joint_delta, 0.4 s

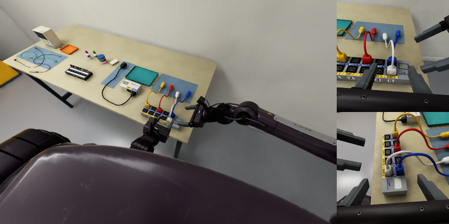R joints 64 47 -91 110 -31 -1 59, 432 25 939, 12 75 -65, 99 -15 0, 96. L joints -22 40 -55 136 56 -32 -1, 370 110 950, 86 -13 -50, -15 -99 0, 60. Torso joints 790. Camera 119 19 1485, 49 14 -86, 28 -96 0

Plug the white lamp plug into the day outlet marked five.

R500497501499499499501500
